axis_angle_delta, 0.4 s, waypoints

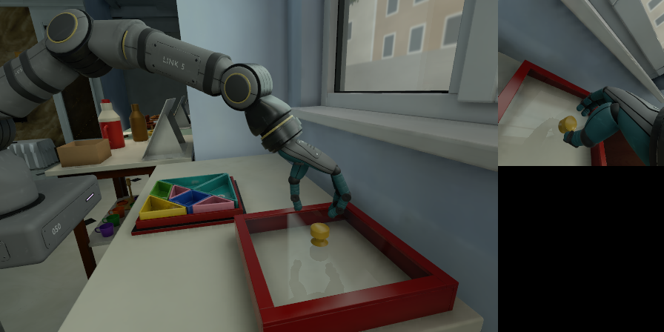R 645 -194 903, -2 1 -100, 87 -49 -2, 40, tips 12 13 105, 17 66 105, 3 66 105. Base. Camera 482 -536 1089, 16 94 -29, 98 -18 -5

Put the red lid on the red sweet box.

position: 0.5 -1.2 -1.1; rotation: -0.12 -0.71 -0.69 1.8; gripper: 4.1; thumb: 0.0 -0.1 0.0; middle: 0.0 0.0 0.0
base: 0.0 0.0 0.0
